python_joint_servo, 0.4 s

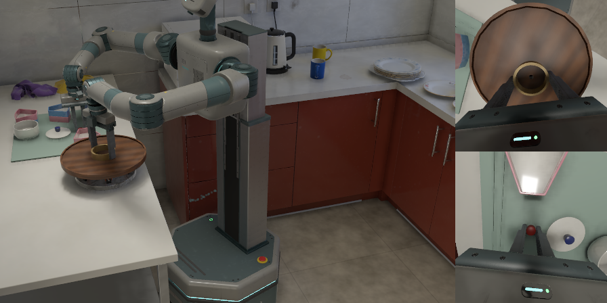R joints 68 79 -79 124 -100 83 -26, 441 -444 23, 0 0 -100, 94 -33 0, 25. L joints 93 11 -94 104 -89 86 -72, 516 -50 102, 0 0 -100, -26 97 0, 88. Torso joints 674. Base. Camera 1265 1701 1104, -53 -70 -48, -79 61 0
right.servo_j([1.181, 1.378, -1.387, 2.160, -1.750, 1.445, -0.450])
right.gripper.move(0.025)
left.servo_j([1.615, 0.190, -1.642, 1.814, -1.545, 1.501, -1.260])
left.gripper.move(0.088)
torso.move(0.674)
base.move(0.000, 0.000, 0.000)

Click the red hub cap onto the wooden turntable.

right.gripper.move(0.000)
left.servo_j([1.604, 0.189, -1.649, 1.810, -1.558, 1.494, -1.263])
left.gripper.move(0.078)
